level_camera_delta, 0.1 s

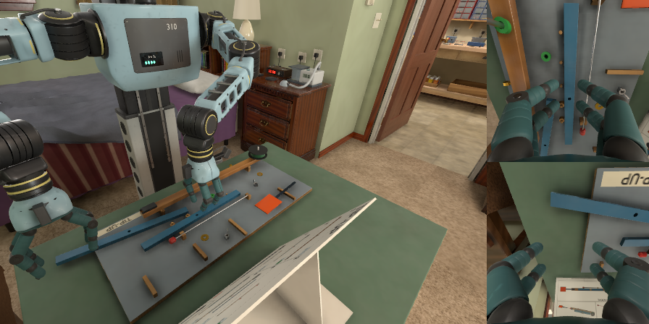R -326 406 294, 18 97 -19, 73 0 68, 69, tips 19 -43 128, 19 42 128, -19 42 128, -19 -43 128. L -92 434 489, 0 100 0, 69 0 -72, 26, tips 18 21 131, 19 -21 131, -19 -21 131, -19 21 131. Base. Camera 1274, 2 54 84, 100 -3 0

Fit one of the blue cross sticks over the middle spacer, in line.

R500500500500500500501i500500500m500500501r500500500 L500504500500500500501t500500500i500500500m500500500r500499500 B500500500
